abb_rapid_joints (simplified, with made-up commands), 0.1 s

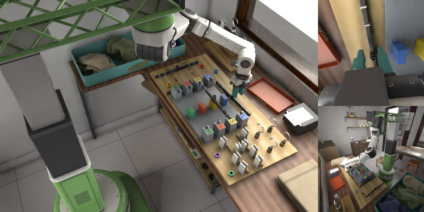R joints -48 74 112 84 -75 -67 44, 794 12 80, 0 0 -100, -100 -6 0, 30. Torso joints 557. Base. Camera -27 -802 1223, 28 60 -75, 90 -44 -2
MoveAbsJ [-47.6,73.6,111.9,83.8,-75.0,-67.4,44.0], v10, fine, tool0;
g_MoveTo 29.6;
Set_torso [557.3];
Set_base [0.0,0.0,0.0];

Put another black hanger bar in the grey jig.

MoveAbsJ [-47.4,72.9,112.1,83.1,-74.5,-66.9,44.2], v30, fine, tool0;
Set_base [0.1,-0.1,0.0];
